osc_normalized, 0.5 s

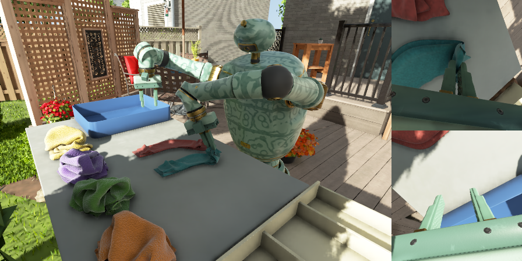R 533 -259 949, 0 0 -100, 94 -34 0, 46. L 469 82 853, -23 34 -91, -50 76 41, 6. Base. Camera 975 619 1232, -58 -72 -39, -78 62 1

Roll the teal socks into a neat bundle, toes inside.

[0.000, 0.000, 0.000, 0.000, 0.000, 0.000, 0.17, 0.057, -0.082, -0.114, 0.060, 0.038, 0.003, 0.92, 0.000, 0.000, 0.000]
